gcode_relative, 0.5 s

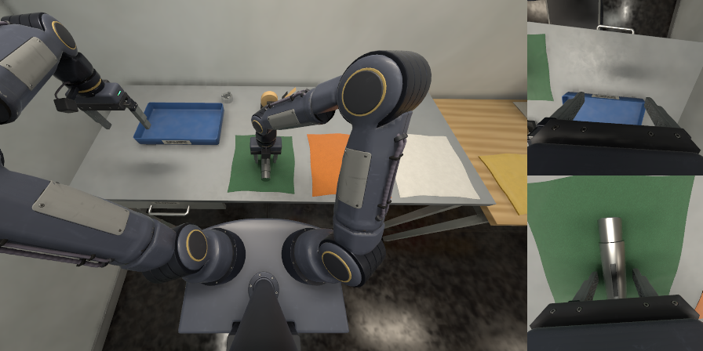R 418 -8 876, 0 0 -100, 1 -100 0, 62. L 411 411 1089, 0 0 -100, 0 100 0, 110. Base. Head 0 63. Camera 36 1 1489, 45 0 -89, 0 -100 0

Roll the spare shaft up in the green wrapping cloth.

T1 G91 G1 X0.1 Y-7.4 Z53.7
T2 G91 G1 X0.0 Y0.1 Z-0.3 A-0.1 B0.1 C0.0 S67.6
